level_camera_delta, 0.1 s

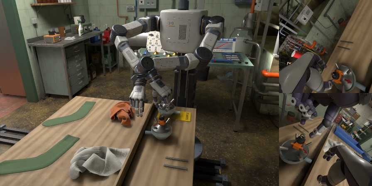R -1 551 981, 1 99 -16, -22 -15 -96, 52, tips 15 13 125, 23 80 125, 7 81 125, -10 40 66, -22 40 59. L 103 490 918, 7 99 8, -72 0 69, 26, tips 15 -19 124, 15 -75 125, 6 -43 74, -10 -40 66, -21 -39 60. Base. Camera 662, -1 41 91, 100 2 0

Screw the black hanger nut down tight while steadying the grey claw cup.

R525528468498494500501t500500500i500500500r500500500l500500500 L500500500500500500499t500500500i500500500m500500500l500500500 B500500500
